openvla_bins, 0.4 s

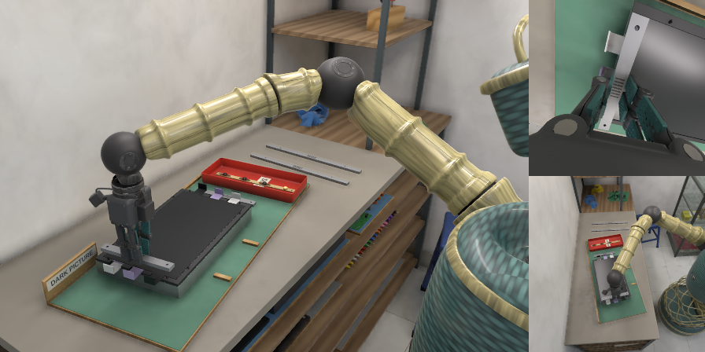R -276 162 1084, -1 89 45, 41 -41 82, 19. Camera 741, 1 -89 -46

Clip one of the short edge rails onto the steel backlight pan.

128 134 132 128 128 128 0
